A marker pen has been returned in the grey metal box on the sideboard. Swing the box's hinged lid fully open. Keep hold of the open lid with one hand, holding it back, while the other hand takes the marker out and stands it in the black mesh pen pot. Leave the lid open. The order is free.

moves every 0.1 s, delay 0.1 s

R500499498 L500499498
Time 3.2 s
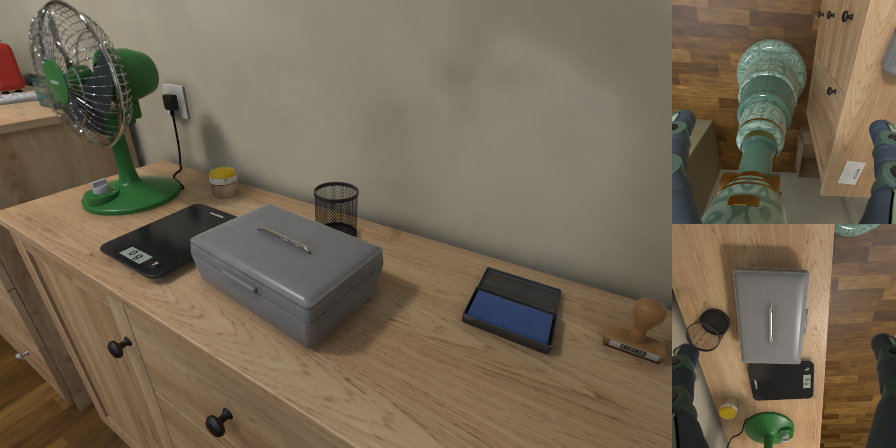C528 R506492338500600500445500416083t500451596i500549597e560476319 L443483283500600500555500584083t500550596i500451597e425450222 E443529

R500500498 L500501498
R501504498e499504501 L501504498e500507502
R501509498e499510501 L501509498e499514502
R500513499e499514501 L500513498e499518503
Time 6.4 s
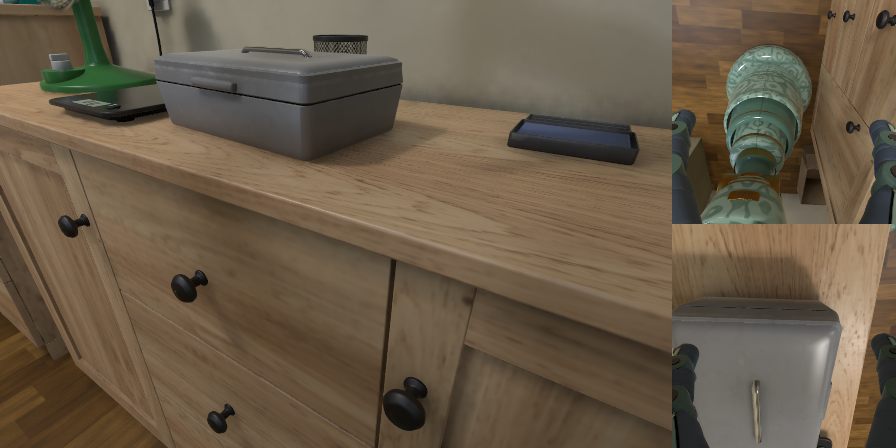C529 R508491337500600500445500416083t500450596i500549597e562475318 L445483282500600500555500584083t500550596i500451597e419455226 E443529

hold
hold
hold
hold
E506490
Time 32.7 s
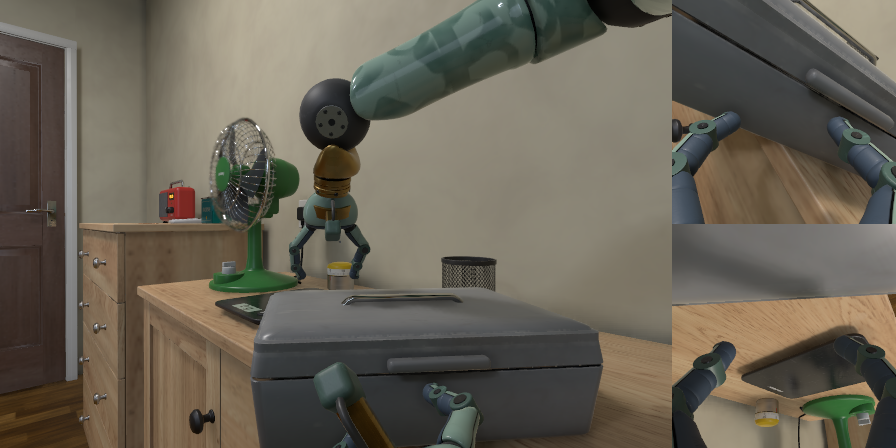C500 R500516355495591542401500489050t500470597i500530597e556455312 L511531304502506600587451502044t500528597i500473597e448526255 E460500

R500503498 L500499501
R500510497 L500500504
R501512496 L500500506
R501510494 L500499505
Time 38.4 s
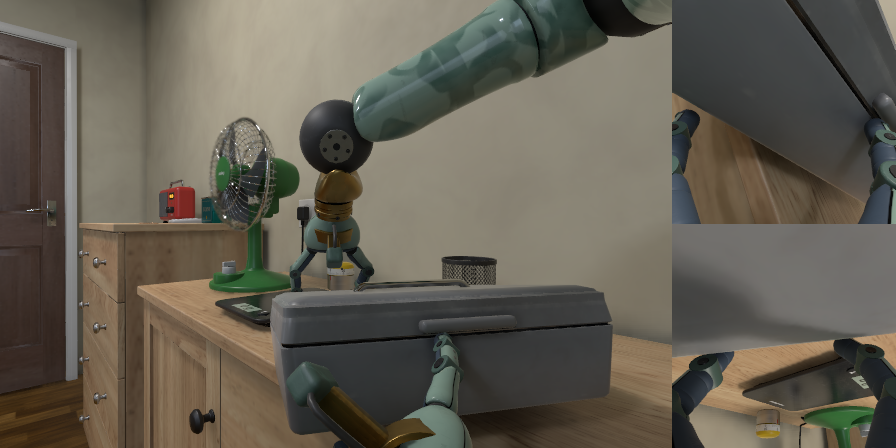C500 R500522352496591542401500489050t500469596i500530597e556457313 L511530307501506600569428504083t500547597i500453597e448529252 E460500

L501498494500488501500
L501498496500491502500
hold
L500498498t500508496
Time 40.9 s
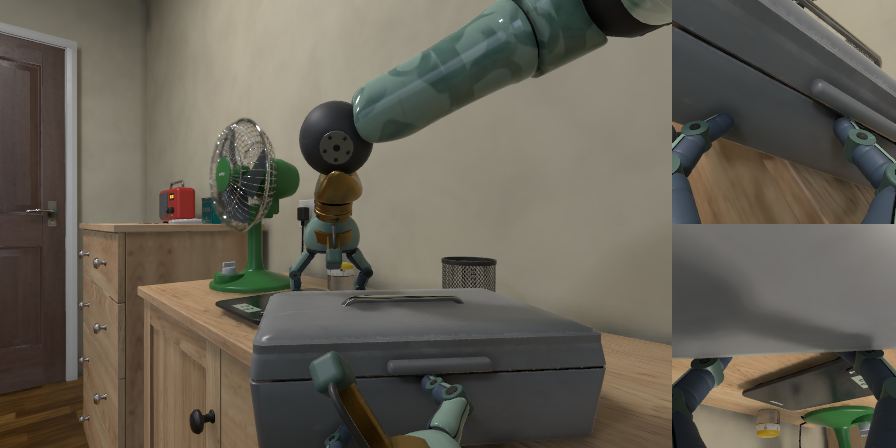C500 R500522351495590542401500489050t500469597i500530597e556457313 L511531308505506600587451499050t500530597i500470596e447525255 E460500

Lt500501500i500502502
Rt500501500i500501500
Ri500501500 Lt500516504i500482505
Lt500516503i500480505
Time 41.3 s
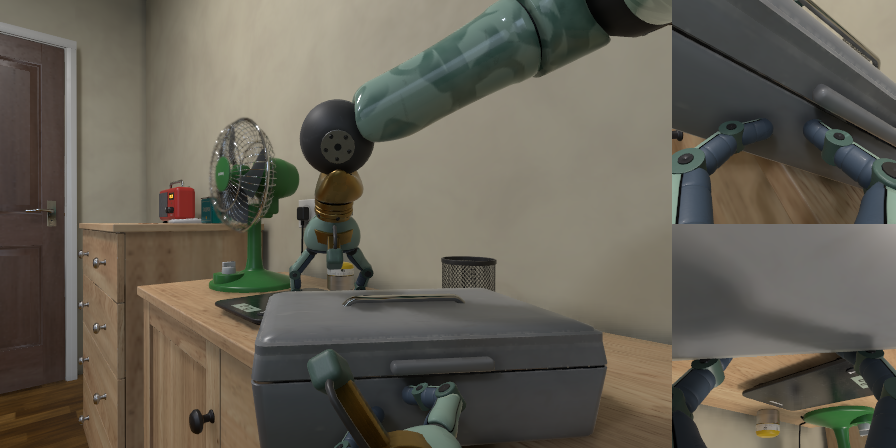C500 R500522351495590542401500489050t500469597i500530597e556457313 L511531308506506600586449498017t500517594i500489593e446525255 E460500

Rt500501499 Lt500515502i500477504
R500499499500500500500 L500499499500500500500t500513501i500474504
Lt500507500i500471503
Lt500504499i500472501
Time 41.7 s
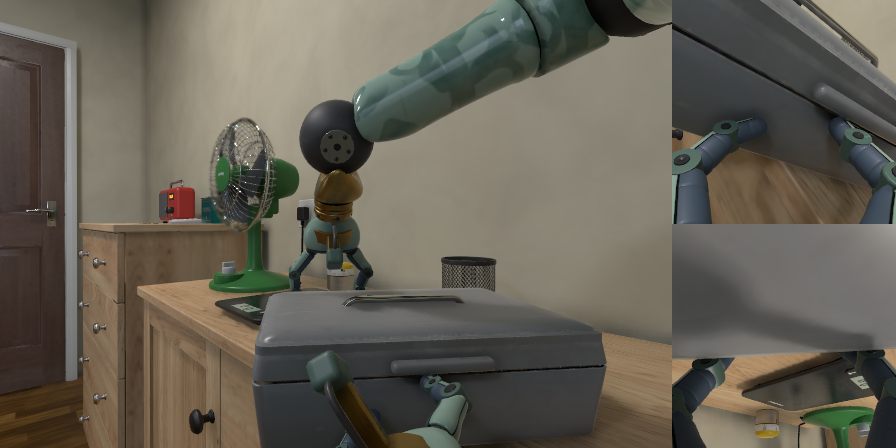C500 R500522351495591542401500488050t500470596i500530597e556457313 L511531308507506600586449497031t500528597i500487593e446525255 E460500

Rt500499500 Li500477499
Ri500501499 Lt500502500i500480499
R500500496 Lt500501500
R501500494 L498499504500498501500i500490499
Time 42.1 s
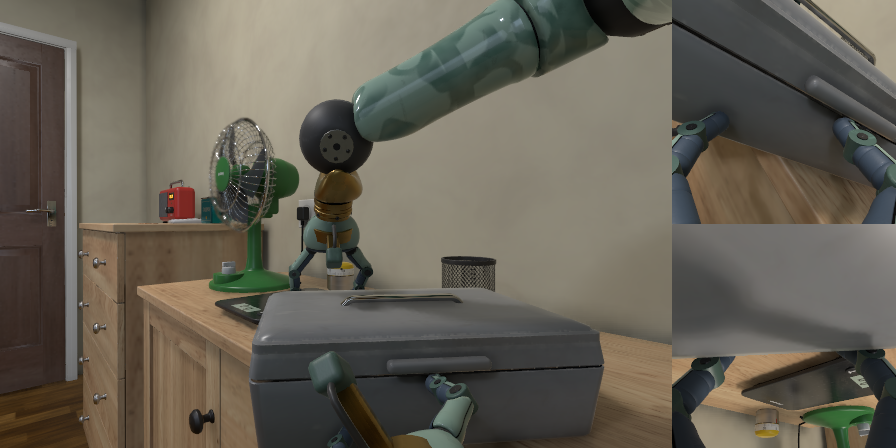C500 R500522351495591542401500488050t500470596i500530597e556457313 L511531307507506600586450497052t500530596i500468596e446525255 E460500

R501501492i500501500 L498499506500497502500t500500501i500495500
Rt500499501 L497499506500498501500i500498500
L497499505t500499500i500500501
Li500502502
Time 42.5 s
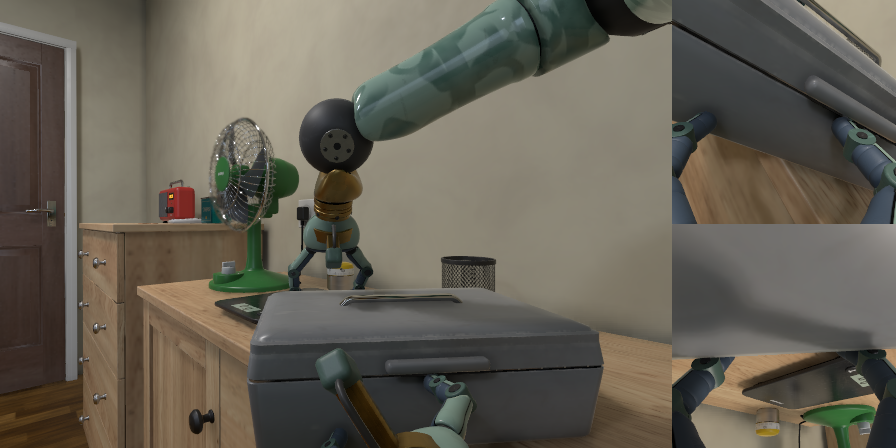C500 R500522351495590543401500489050t500470596i500530596e556457313 L511531308503508600587451501057t500530597i500462596e447525255 E460500

Rt500499500 Lt500498499i500504502
L498498505501501500500t500510500i500490501
L499497505501502498500t500520500i500480498
L500496506502502494500t500520500
Ri500501500 L499495508502503491500t500523497i500482497
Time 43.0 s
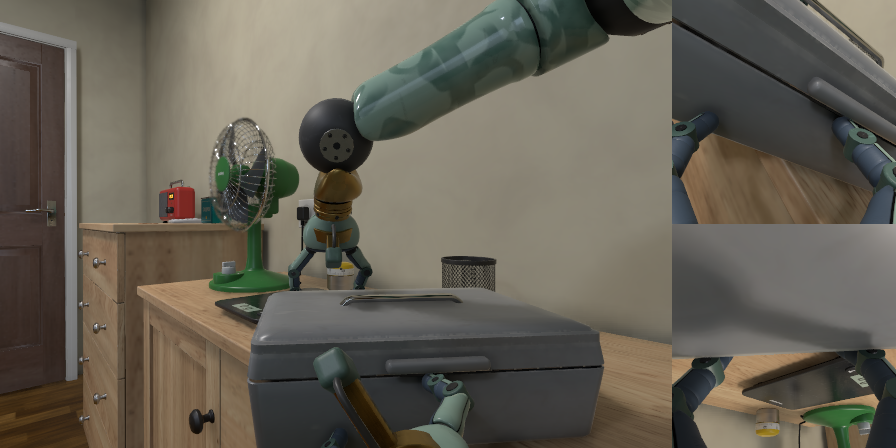C500 R500522351495590543401500489050t500469597i500530597e556457313 L511531308503509600586449502058t500530598i500461597e447526255 E460500

R501501494 L499493507501502489500t500521493
L499492505501501488500t500519492i500503502
R501501496 L500494501500500490500i500506503
R501500499 L501495497500498495500t500507497i500507503
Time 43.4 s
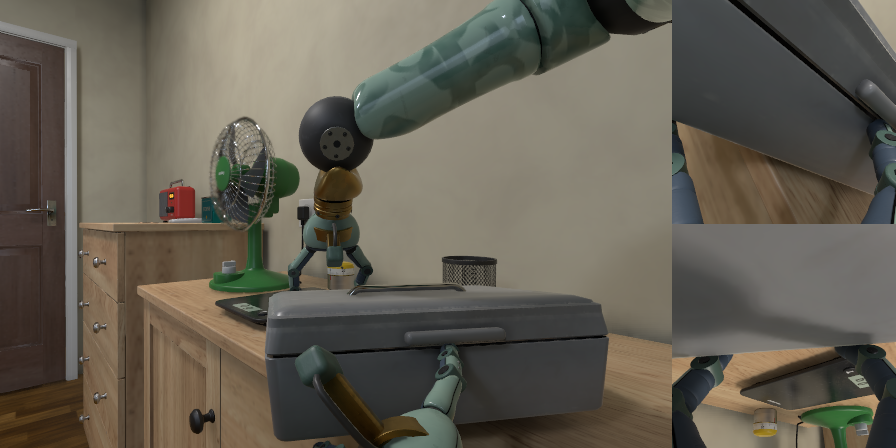C500 R500522350495590542401501487051t500469597i500531597e557456313 L511530309507507600579438499083t500550596i500443593e446527253 E460500

R500499501t500500499 L501496495500495500500t500504498i500506502
R500498501i500499500 L500496494500489503500t500503499
R500498501 L498496495500486505500
L497494496500488508500t500503499
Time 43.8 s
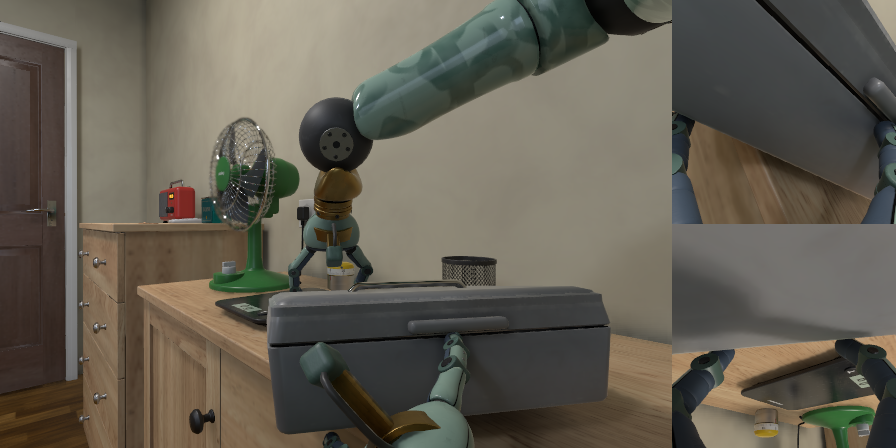C500 R500522351495591542401500488051t500469596i500531597e556457313 L511529308499507600578438505083t500552595i500451597e450528254 E460500

R500499500 L496493497499492509500
Rt500500501 L497495498499496506500t500502499
Lt500501499
hold
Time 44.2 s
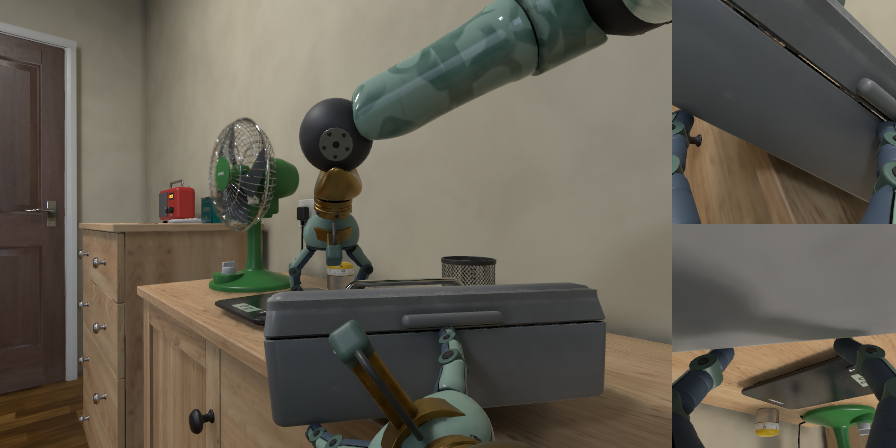C500 R500521352495591542401500488050t500469596i500530597e556457313 L510527307486507599583447516083t500553595i500450596e453527255 E460500

Lt500499500i500502501
hold
Lt500500501i500504502
hold
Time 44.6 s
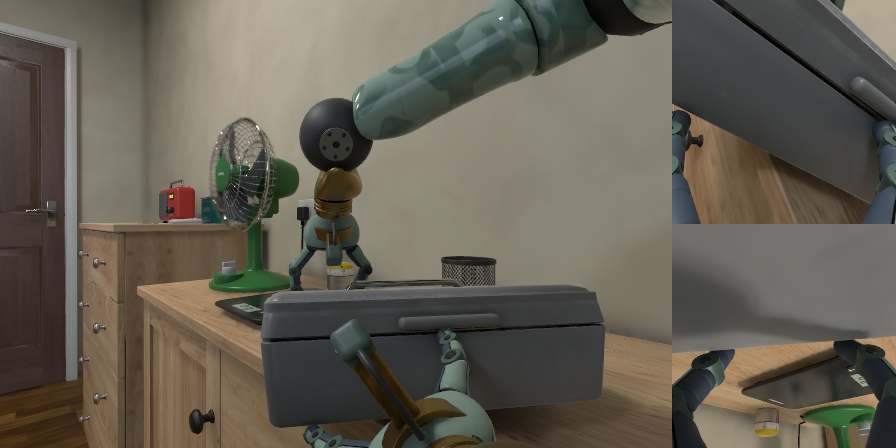C500 R500521352495591542401500488050t500469597i500530597e556457313 L510527307486507599584447516083t500550596i500449596e454527255 E460500

Lt500499500i500505501
L501499499500499498500t500490500i500513500
L502500499501497496500t500489500
Rt500500499 L502500498501496497500t500490499i500510499
